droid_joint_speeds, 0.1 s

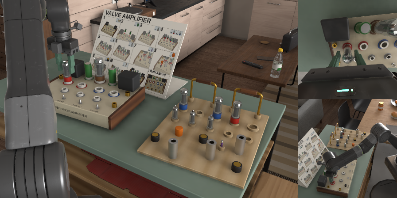R joints -100 56 48 0 77 41, 10 669 116, 0 -1 -100, 85 -52 0, 44. Torso joints 431. Base. Camera 233 -451 610, 7 87 -49, 100 -8 1

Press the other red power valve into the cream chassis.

[0.02, -0.16, -0.12, 0.00, 0.28, -0.02, 0.60, 0.001, 0.000, 0.000, 0.00]
